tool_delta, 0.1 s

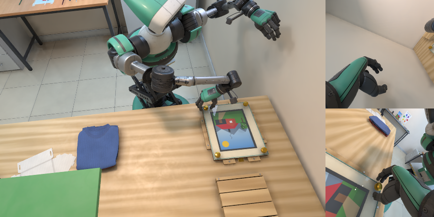R 176 885 604, -1 100 0, -100 -1 -3, 36, tips 15 21 125, 24 72 126, 6 73 125, -10 40 66, -21 39 59. L 460 593 782, 61 65 -45, -5 60 80, 43, tips 15 -18 125, 24 -76 125, 6 -76 125, -10 -41 66, -21 -39 60. Base. Camera 922, -5 82 57, 100 6 0

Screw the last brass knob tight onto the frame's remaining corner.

R500500500500500500496t500503500i500495500m500497500r500500500l501500500 L500500500500500500501t499501500i500500500m500500500r500500500l500500500 B500500500
